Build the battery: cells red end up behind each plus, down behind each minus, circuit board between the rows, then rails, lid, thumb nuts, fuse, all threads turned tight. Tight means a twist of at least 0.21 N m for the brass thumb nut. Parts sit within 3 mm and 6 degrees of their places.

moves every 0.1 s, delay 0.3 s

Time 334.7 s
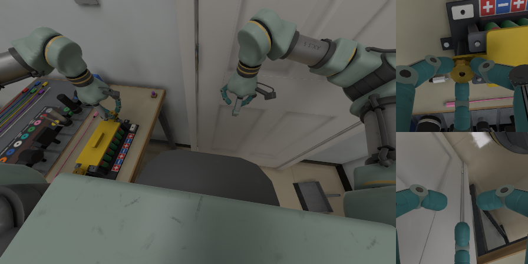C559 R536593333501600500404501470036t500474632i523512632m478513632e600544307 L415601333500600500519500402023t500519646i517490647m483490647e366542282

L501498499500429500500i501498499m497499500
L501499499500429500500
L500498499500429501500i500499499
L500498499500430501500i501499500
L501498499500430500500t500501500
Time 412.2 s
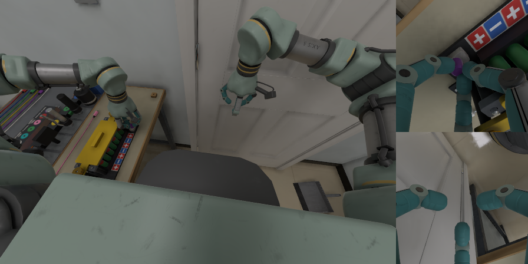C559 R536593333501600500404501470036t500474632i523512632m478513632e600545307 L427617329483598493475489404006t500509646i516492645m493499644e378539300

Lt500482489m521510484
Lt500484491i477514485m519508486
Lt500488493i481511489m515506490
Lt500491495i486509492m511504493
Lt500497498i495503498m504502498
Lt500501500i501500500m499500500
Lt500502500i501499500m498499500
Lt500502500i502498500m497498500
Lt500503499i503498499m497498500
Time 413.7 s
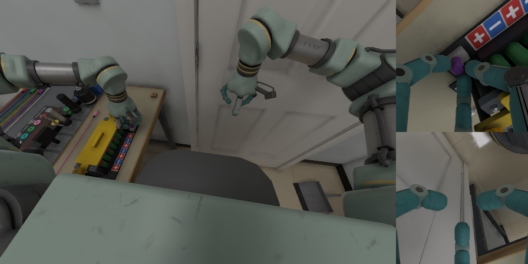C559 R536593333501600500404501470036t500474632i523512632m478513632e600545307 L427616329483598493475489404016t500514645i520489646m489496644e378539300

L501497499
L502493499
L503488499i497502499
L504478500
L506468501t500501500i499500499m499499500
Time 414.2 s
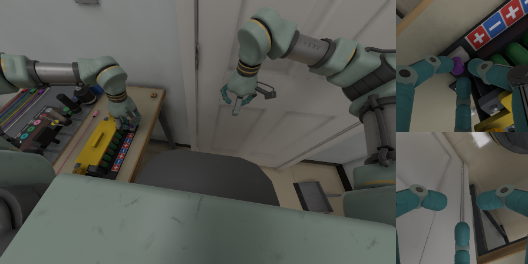C559 R536593333501600500404501470036t500474632i523512632m478513632e600545307 L427616329483598493475489404018t500516646i517491647m486494645e378538300

L508457502t500502501i501499500m498498501
L511450502m498497502
L515448501i502499501
L519450500t500501500m499498501
L520460499
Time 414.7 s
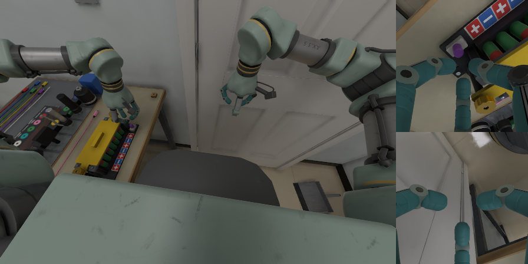C559 R536593333501600500404501470036t500474632i523512632m478513632e600545307 L430601330483598493475489404019t500518646i515491646m485493646e379531300

L518471498
L512484498
L506492498
hold
hold
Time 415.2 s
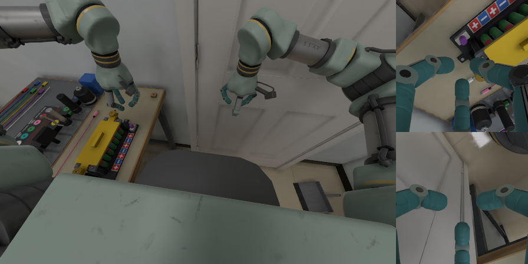C559 R536593333501600500404501470036t500474632i523512632m478513632e600545307 L437585330483598493474489404021t500519646i516491646m484491647e384522303

hold
L501499499
hold
hold
hold
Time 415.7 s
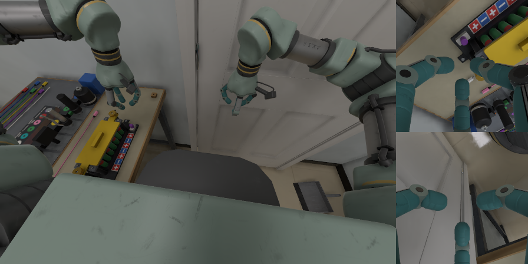C559 R536593333501600500404501470036t500474632i523512632m478513632e600545307 L437584330483598493475489404021t500519646i516491646m484491647e385521303

L501499499
hold
hold
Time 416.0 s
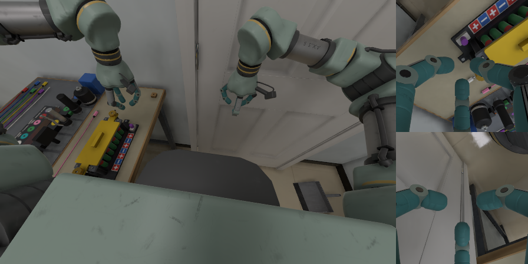C559 R536593333501600500404501470036t500474632i523512632m478513632e600545307 L437584330483598493475489404021t500519646i516491646m484491647e385521303

L501499499
done
